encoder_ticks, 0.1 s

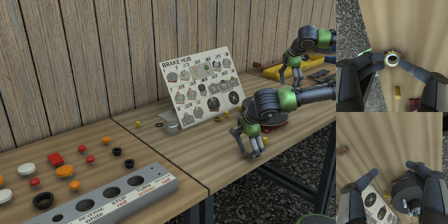R joints -19 -19 113 -34 -72 -119, 380 -177 123, 0 0 -100, -80 60 0, 59, tips 0 -39 145, 12 38 146, -12 37 146. L joints 25 -12 88 39 -57 109, 400 303 14, 1 0 -100, 87 -50 1, 27, tips 0 22 129, 12 -22 131, -12 -22 130. Torso joints 837. Base. Camera 118 1201 618, 51 -75 -43, -84 -55 -5
1828,1833,3330,1661,1225,693,59,0,-39,145,12,38,146,-12,37,146,2330,1912,3052,2494,1400,3289,27,0,22,129,12,-22,131,-12,-22,130,837,0,0,2048

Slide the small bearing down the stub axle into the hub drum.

1828,1833,3330,1661,1225,693,60,0,-39,145,12,38,147,-12,38,146,2329,1912,3051,2493,1401,3289,12,0,15,126,12,-16,128,-12,-14,129,837,0,0,2048
